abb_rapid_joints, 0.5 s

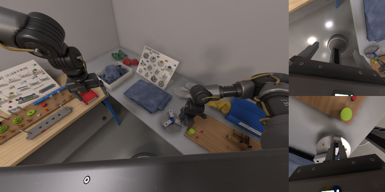R joints 76 44 -110 123 -69 -25 78, 366 -283 109, 0 0 -100, -100 4 0, 12. L joints 129 32 -126 128 -60 18 -167, 431 238 369, 0 0 -100, 22 -97 0, 110. Torso joints 922. Base. Camera 124 -4 760, 60 -3 -80, -6 -100 0
T_ROB_R: MoveAbsJ [75.7,44.1,-110.2,122.7,-69.5,-24.8,78.0], vmax, fine, tool0;
T_ROB_R: g_MoveTo 11.8;
T_ROB_L: MoveAbsJ [128.9,31.9,-126.5,127.5,-59.6,17.7,-167.3], vmax, fine, tool0;
T_ROB_L: g_MoveTo 110.0;
Set_torso [922.4];
Set_base [0.0,0.0,0.0];

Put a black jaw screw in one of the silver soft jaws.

T_ROB_R: MoveAbsJ [73.5,44.6,-107.1,122.5,-71.5,-25.1,140.8], vmax, fine, tool0;
T_ROB_R: g_MoveTo 0.0;
T_ROB_L: MoveAbsJ [128.8,31.9,-126.5,127.6,-59.5,17.6,-167.3], vmax, fine, tool0;
Set_torso [923.6];
Set_base [0.0,-0.1,0.0];
